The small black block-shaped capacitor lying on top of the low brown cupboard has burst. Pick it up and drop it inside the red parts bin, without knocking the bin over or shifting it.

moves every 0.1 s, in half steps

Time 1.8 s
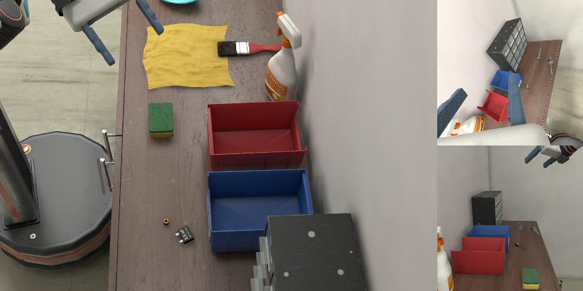C556 R453703429557545432420515442096e372682424

R513520493492502515500
R520536486489504527500
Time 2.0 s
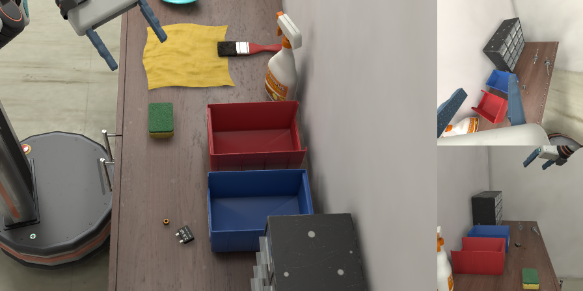C556 R454706428553547429418506443096e375681424

R526552479488504535500
R533568471487502545500
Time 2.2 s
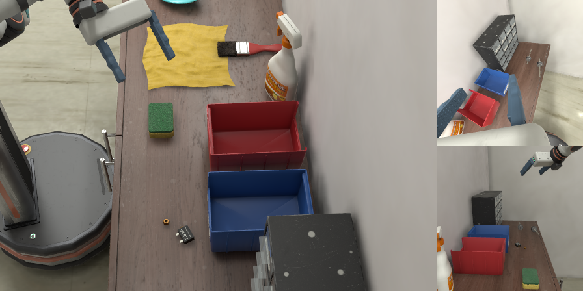C556 R458712425544551426418491444096e381681423

R536582465488500553500
R538588464490496553500
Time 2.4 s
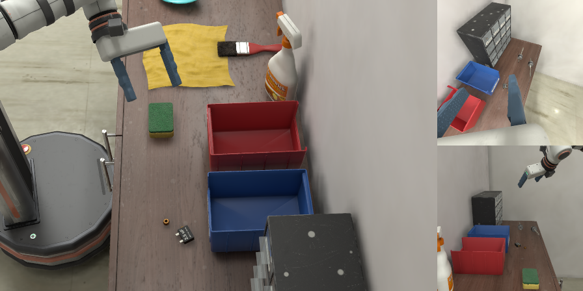C556 R462722420533556424421471445081e390683422

R538588464495492550500
R536588462497488546500
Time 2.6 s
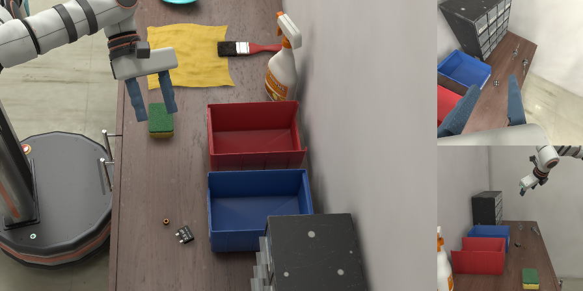C556 R466732415524560424430456443064e398687420

R534586459497484544500
R535586457496480542500
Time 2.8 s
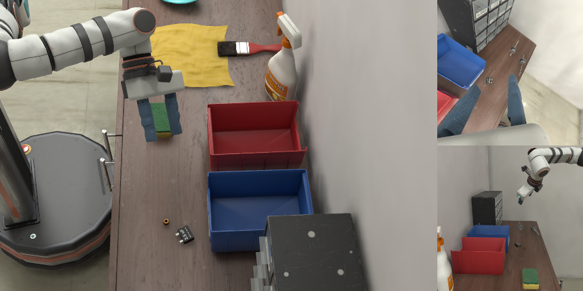C556 R470742410518563424442445440064e403692419

R535584455496476538500
R535584453498474536500
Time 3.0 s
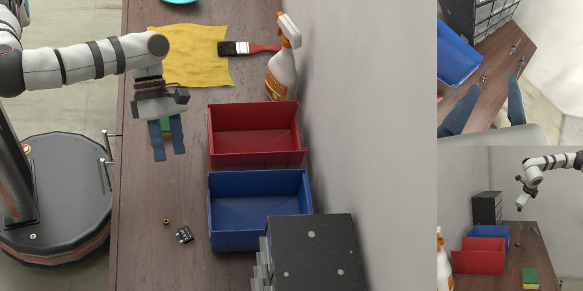C556 R473752404516564425457436436064e407696419

R535586453502470536500
R535588457511468531500
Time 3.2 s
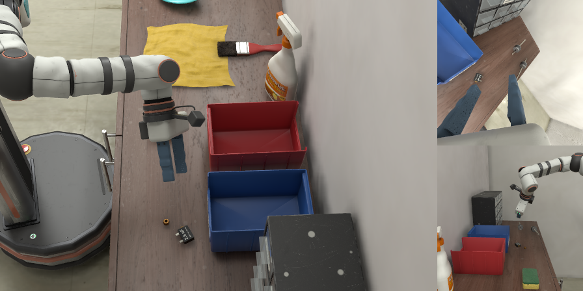C556 R476759400514566426469432433064e411698419

R534590461519468526500
R528586467528470521500
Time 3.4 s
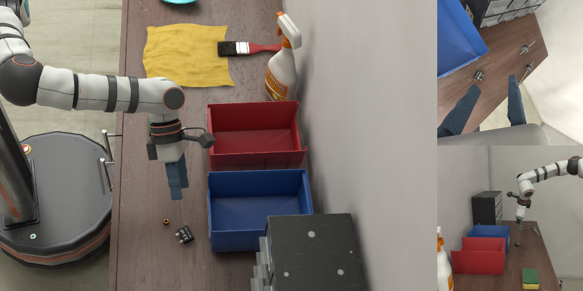C556 R480772394515575435488436424064e413702419

R523580472533474513500
R518570478534478505500
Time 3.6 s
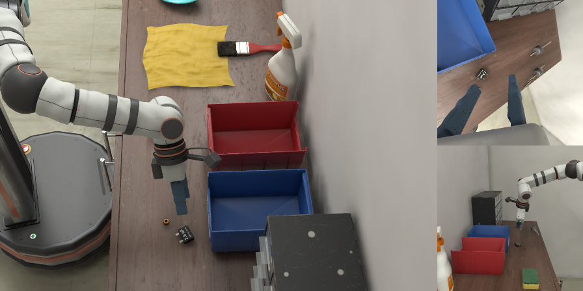C556 R483781391517583446498446416064e413706418

R514560481534480500500
R510552485533480495500
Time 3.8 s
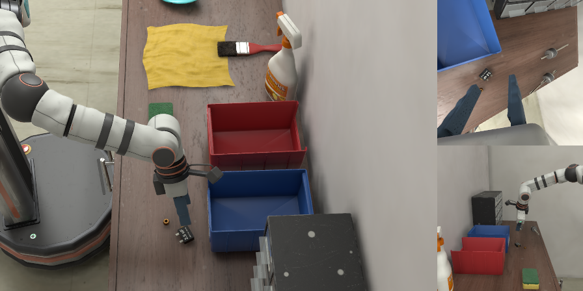C556 R484786389519588456503455411064e413711416

R507546487531482491500
R505540488529484487500
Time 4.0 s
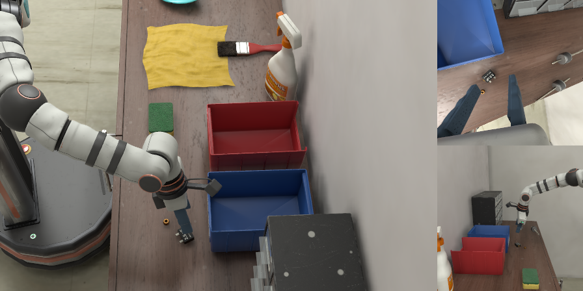C556 R484791388524592469508466406064e411716414

R505534492528486485500
R502530496526486483500
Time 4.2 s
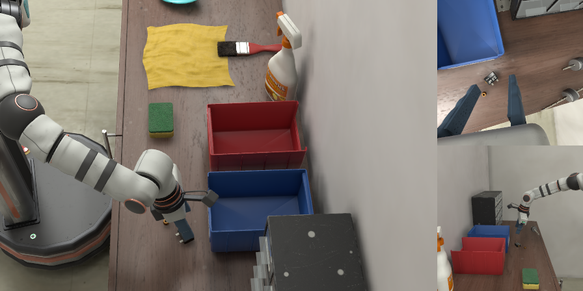C556 R485796386532593483512478403064e408721413

R500528500524484480500
R501528506525484476500
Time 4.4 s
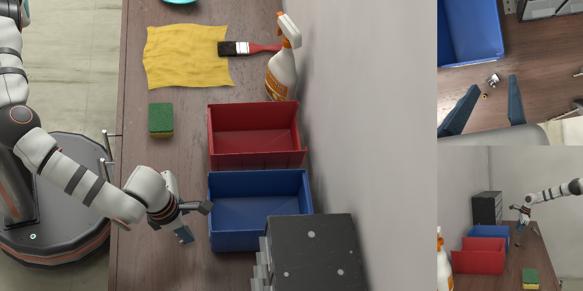C556 R485799386538592492515485402064e405728412

R501526508523486476500
R499522510521488474500
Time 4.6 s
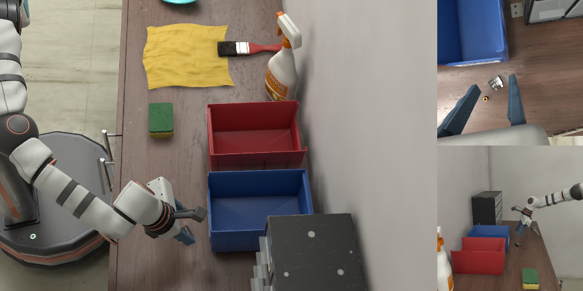C556 R486802387547588502520492402064e402734412

R501520514519488470500
R501516514515488469500
